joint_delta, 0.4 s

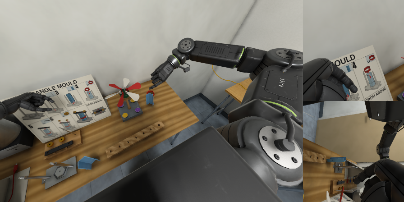R joints 99 75 -104 108 146 -62 -127, 442 -217 302, 43 48 -76, -65 75 11, 48, tips 12 -2 104, 13 81 105, 5 37 62, -8 34 55, -18 33 50. L joints 45 66 -38 103 94 -53 22, 536 242 293, -6 -57 -82, -98 21 -7, 16, tips 13 -19 105, 13 -60 106, 5 -36 62, -9 -33 56, -18 -33 50. Torso joints 793. Base. Head -27 54. Camera 118 -35 654, 53 -27 -81, -46 -89 0

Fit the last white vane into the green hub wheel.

R488539513494520452450499t500500500i500500500r500500500l500500500 L501499499499499500500499t501500500i500501500m500500500r500500500l500500500 B500500500
